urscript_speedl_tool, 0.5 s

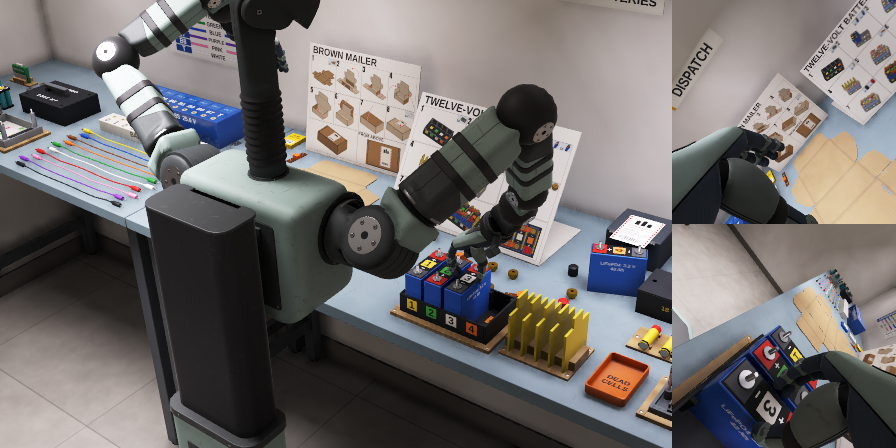R 203 978 1481, 1 100 1, -77 0 63, 36, tips 13 15 105, 20 63 105, 6 64 105, -9 36 47. L -184 687 1856, 0 100 0, -63 0 -77, 81, tips 13 10 103, 18 -89 104, 3 -89 105, -11 -90 102. Base. Camera 1087, -3 50 87, 100 6 0

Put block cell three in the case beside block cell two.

speedl(in_tool([0.000, -0.001, 0.000, 0.00, 0.00, 0.00]), a=5) # right
rq_move(82) # right
set_thumb([0.000, -0.005, 0.000]) # right
set_index([0.000, 0.023, 0.000]) # right
set_middle([-0.002, 0.019, -0.001]) # right
set_ring([0.000, -0.002, 0.013]) # right
speedl(in_tool([0.002, 0.000, -0.001, 0.00, 0.00, 0.00]), a=5) # left
rq_move(0) # left
set_thumb([0.000, 0.000, 0.000]) # left
set_index([0.000, 0.000, 0.000]) # left
set_middle([0.000, 0.000, 0.000]) # left
set_ring([0.000, 0.000, 0.000]) # left
set_base([0.000, 0.000, 0.000])
